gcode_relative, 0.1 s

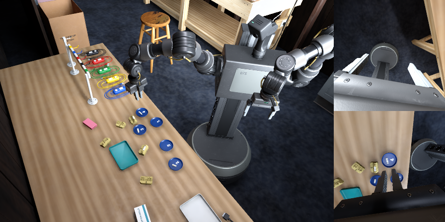R 284 -616 140, -5 10 -99, -77 63 11, 14. L 387 -6 228, 0 0 -100, 0 -100 0, 110. Camera 1206 -396 1046, -68 -4 -73, -13 99 6

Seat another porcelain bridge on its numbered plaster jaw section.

T1 G91 G1 X0.4 Y0.4 Z-0.3
